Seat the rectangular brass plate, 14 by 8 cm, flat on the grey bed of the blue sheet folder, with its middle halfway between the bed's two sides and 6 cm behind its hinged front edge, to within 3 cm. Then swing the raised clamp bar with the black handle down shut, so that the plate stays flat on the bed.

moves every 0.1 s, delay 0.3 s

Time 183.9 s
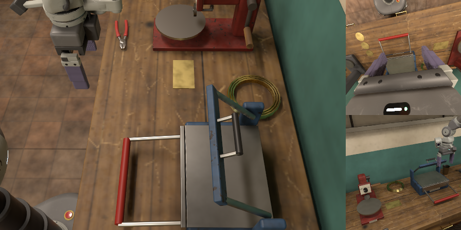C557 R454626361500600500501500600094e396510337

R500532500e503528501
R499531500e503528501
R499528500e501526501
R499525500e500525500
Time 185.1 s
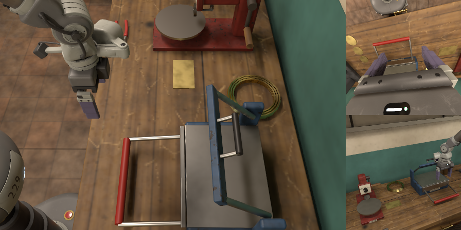C557 R454654361500600500501500600094e397536337

R500523500e499525499
R500524499e499525499
R499526499e500526500
R500525500e500526500
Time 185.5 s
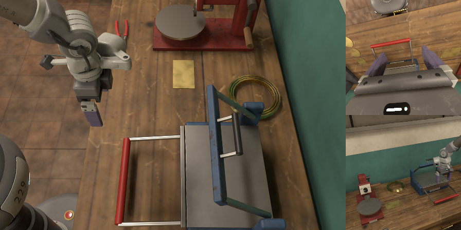C557 R454663361500600500501500600094e397545337

R500525500e499526500
R500526500e500526500
R499526500e500526500
R499526500e500526500
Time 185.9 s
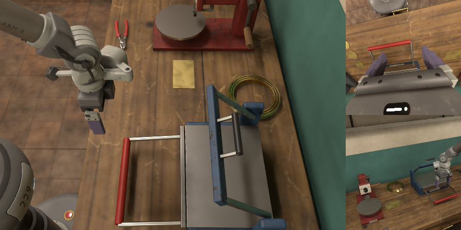C557 R454672361500600500501500600094e397554337

R500525500e499526500
R500526500e500526500
R500525500e500526500
R500524500e499525500
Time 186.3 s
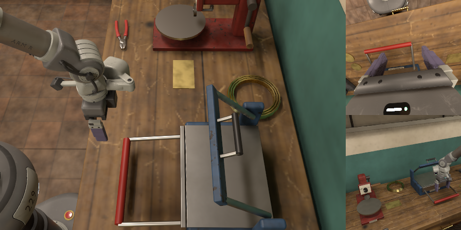C557 R454681361500600500501500600094e397563337

R500522500e498525499
R500518500e496523498
R500513500e497517499
R500507500e498509499
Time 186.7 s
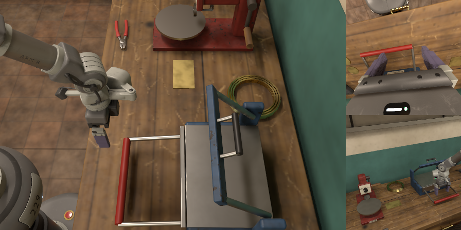C557 R454690361500600500501500600094e397572337

hold
hold
hold
R500501501
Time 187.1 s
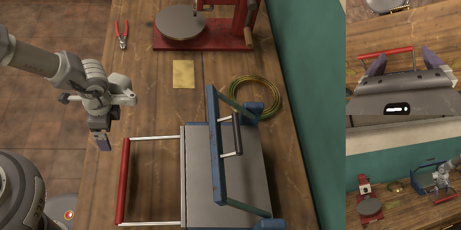C557 R454694361500600500501500600094e396579337

R505502508502497498500
R511504517503493497500
R519507528506487494500
R524510535507484493500
R527510540509482491500
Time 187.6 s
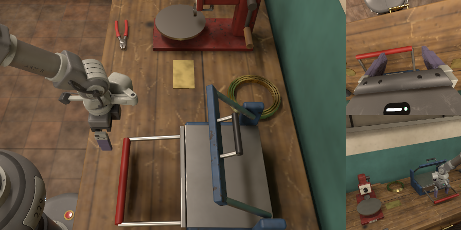C557 R455694362501600501499499600094e396579337

R527510541509481491500
R527509541509481491500
R526509540509481490500
R526509540510481490500
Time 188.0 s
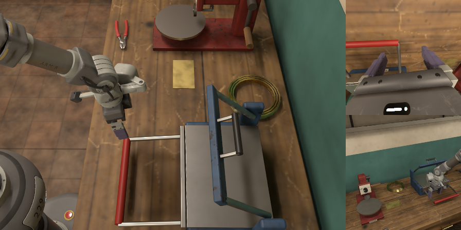C557 R463698374508599510480492598094e402582339

R525509539510481490500
R525508538510481491500
R524508538510481491500
R524508539510481491500
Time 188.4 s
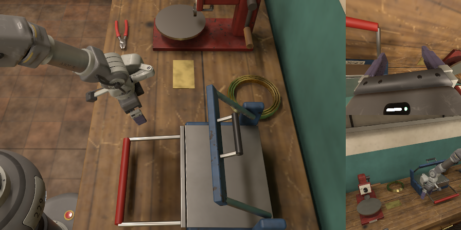C557 R472701388515596523457486589094e410586341

R524508538510481490500
R524508538510481490500
R523507538510481491500
R523507538510481491500
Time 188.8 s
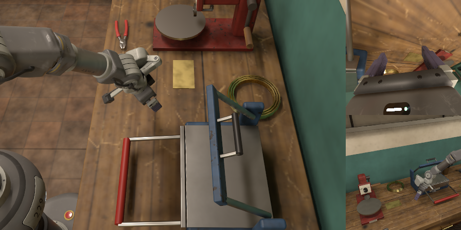C557 R481704402518591537436482575094e421593339

R523507538509481491500
R523508538510481490500
R523507539510481490500
R524508539510481491500
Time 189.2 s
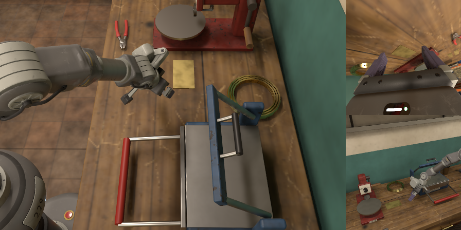C557 R489707415517584551419483556094e433603336

R524507540510481491500
R524508541510481491500
R524508540510481491500
R523508538509482491500
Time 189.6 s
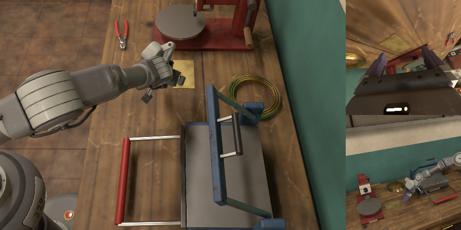C557 R497709429512577563407487534094e444618334

R521508536508484492500
R517506529507488493500
R512505521505492495500
R506503511503495497500
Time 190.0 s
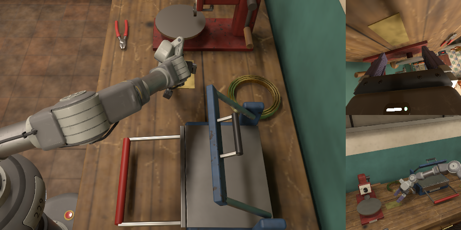C557 R505712442504569573401495511094e452638338

hold
hold
R500499500
hold
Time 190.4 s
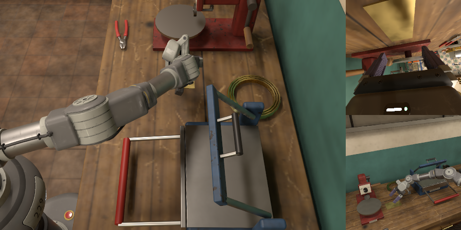C557 R509714449500565576400500500094e454651345

hold
R500511499
R501523499
R501533499
R501532500
R500525499
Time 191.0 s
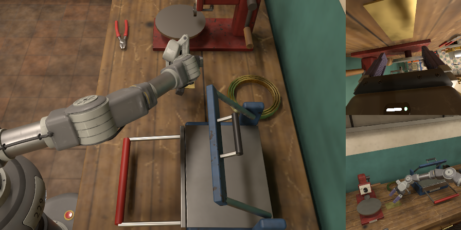C557 R509714449500564577400500500094e454652345

R500518499
R500512499
R500509500
hold
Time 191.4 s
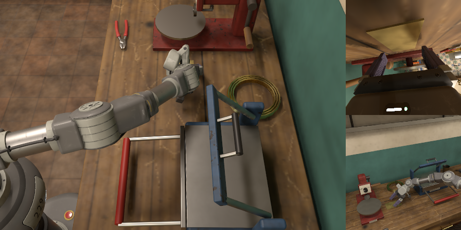C557 R509726449500564577400500500094e455660346

hold
hold
R499503500500500500460
R499503500500500500460
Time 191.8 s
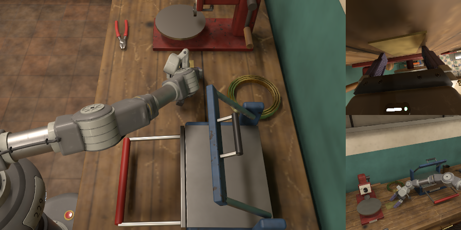C557 R510729449500564577400500500094e455662346

R499503500500500500460
hold
hold
R499503501499500500460
R499503501500500500490
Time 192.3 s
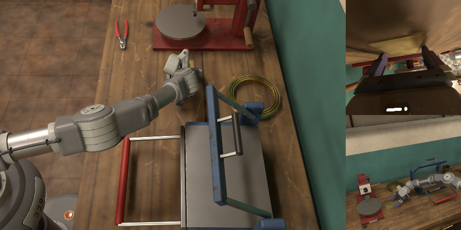C557 R510729449500564577400500500093e455662346

R500503501500500500490
R500498501500500500490
R500490501
R499480501
R499469500
R499468499
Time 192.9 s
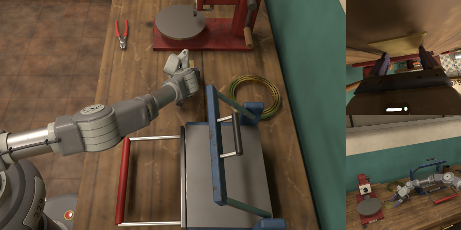C557 R510729449500564577400500500079e455662346

R500473499500500500500
R500482499
hold
hold
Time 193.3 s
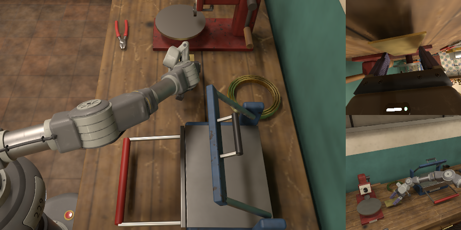C557 R509720449500564577400500501079e455656345

hold
R500494490500504500500
R500489479500509500500
R500483463500515500500
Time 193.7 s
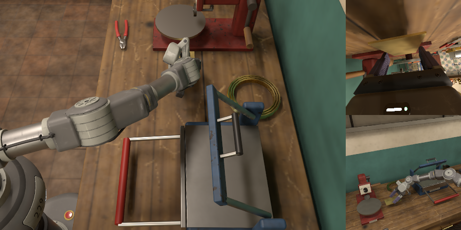C557 R510717449500564577400500501079e454653345

R500480453500518500500
R500478447500521500500
R500477445500522501500
R500477445500522501500
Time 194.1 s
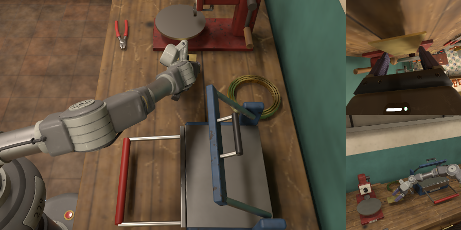C557 R510713441510564576401500513079e454646338

R500478445500522501500
R500478445500522500500
R500478445499522500500
R500478445499522500500
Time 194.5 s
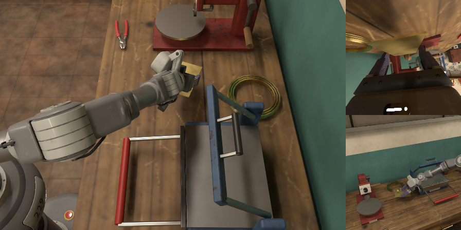C557 R510705422530564571408500539079e449627323

R500479444499522500500
R500482442500522500500
R500485441500522500500
R500489440500523500500
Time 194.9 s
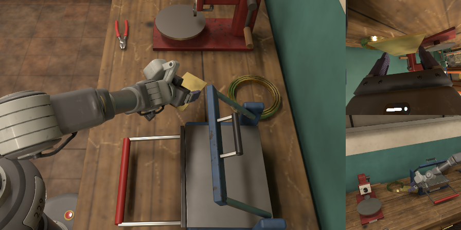C557 R510698403547564560421500562079e439611317

R500492440500523500500
R499496439500523500500
R499499438499522500500e481484498
R499501438499522500500e484487498
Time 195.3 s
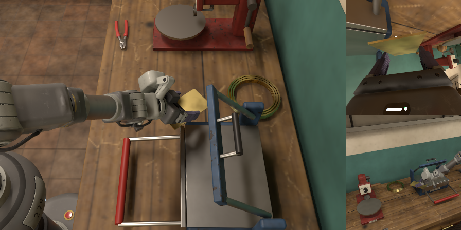C557 R510693382562564545441500581079e429599314

R499501439499522500500e486490499
R502502439500523500500
R507504441500523500500
R520507450500520500500
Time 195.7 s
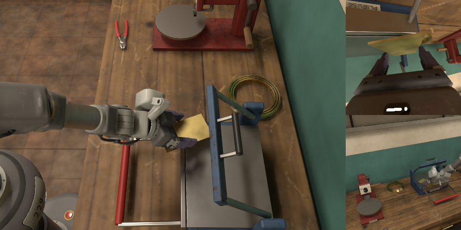C557 R510693360572564527465500594079e421593313

R532510462500517500500
R542511478500512500500
R543512491500508500500
R532512499
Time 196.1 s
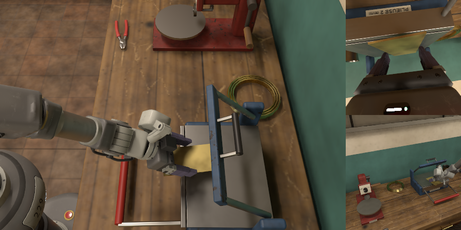C557 R513695340576564508491500600079e419591313

R519512502
R508510501
R503507502
hold
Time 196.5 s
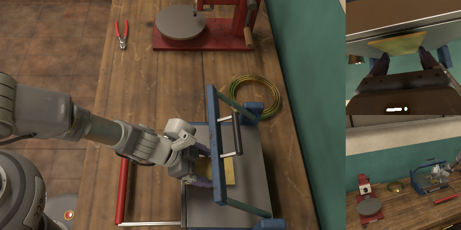C557 R526700336576565500500500600079e428598317

R500502502500500500500
hold
hold
hold
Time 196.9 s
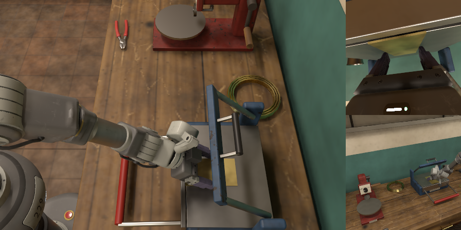C557 R527702336577564500500500600079e430600317

R500502501500500500515
hold
hold
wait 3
R497497502499499501500
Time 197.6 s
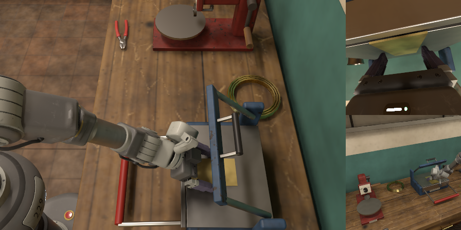C557 R527702335577564500500500600094e431600317

R490489502498498501500
R476478502495494502500
R462469501491489503500
R456466501488485503500
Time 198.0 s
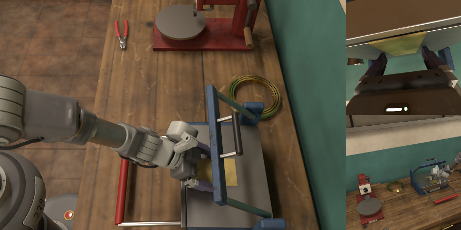C557 R527702336577564500500501600094e430600317

R459466501486483504500
R467468501485482504500
R475468501485482505500
R481469501485483505500
